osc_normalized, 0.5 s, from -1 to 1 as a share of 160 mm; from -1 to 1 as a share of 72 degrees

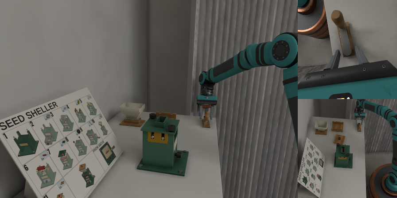R 289 -632 29, 10 41 -91, 97 -23 0, 46. Camera 659 550 446, -4 -97 -25, -100 4 1

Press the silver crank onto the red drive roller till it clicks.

[-0.001, 0.005, -0.004, 0.000, 0.000, 0.000, 0.99]
